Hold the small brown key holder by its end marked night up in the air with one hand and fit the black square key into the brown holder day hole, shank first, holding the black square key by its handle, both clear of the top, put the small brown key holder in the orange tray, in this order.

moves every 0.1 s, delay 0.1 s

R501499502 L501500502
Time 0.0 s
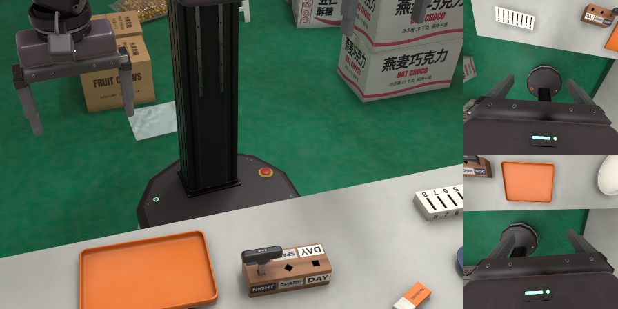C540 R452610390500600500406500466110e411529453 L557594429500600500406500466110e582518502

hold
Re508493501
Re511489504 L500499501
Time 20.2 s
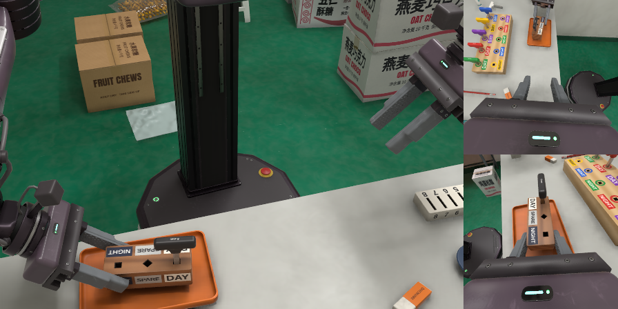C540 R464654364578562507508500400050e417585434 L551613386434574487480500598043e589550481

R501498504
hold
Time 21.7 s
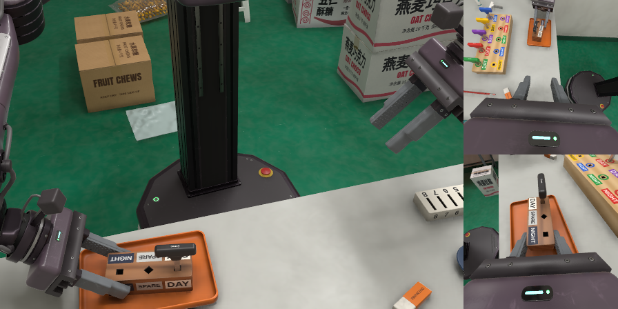C540 R464658364579561506507500400051e418587434 L551613386434574487480500598043e589550481

hold
hold
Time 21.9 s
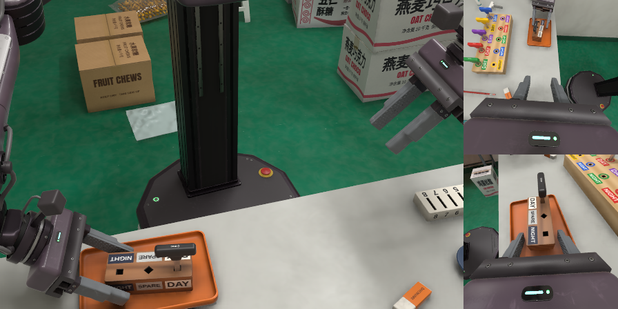C540 R464659364579561506507500400069e418587434 L551613386434574487480500598043e589550481

R501494504
R499487504
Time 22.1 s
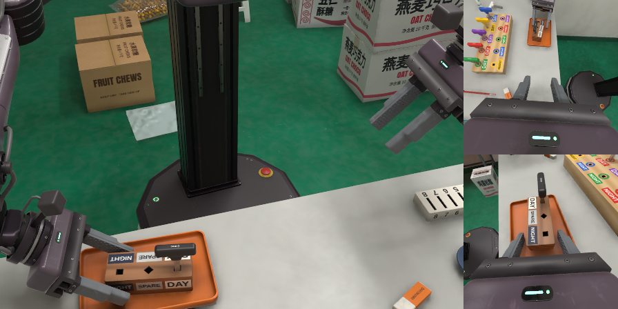C540 R464659364579561506507500400069e418587434 L551613386434574487480500598043e589550481

R497476503
R496464504e486483504
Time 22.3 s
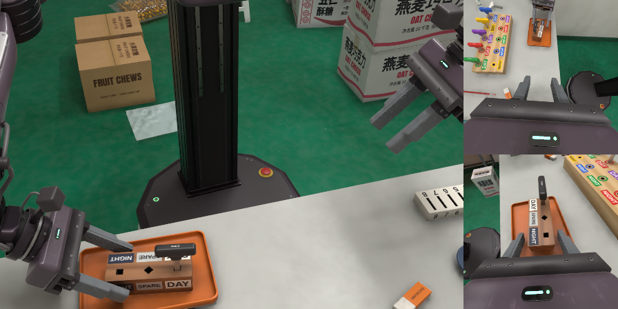C540 R463655364579561506507500400069e415585434 L551613386434574487480500598043e589550481

R496455507e479479507
R495452510e478476509
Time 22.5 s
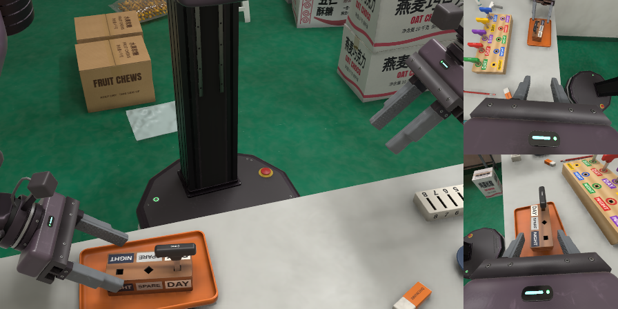C540 R462647364579561506507500400069e409580437 L551613386434574487480500598043e589550481

R496457511e484479509
R497468509e491484506
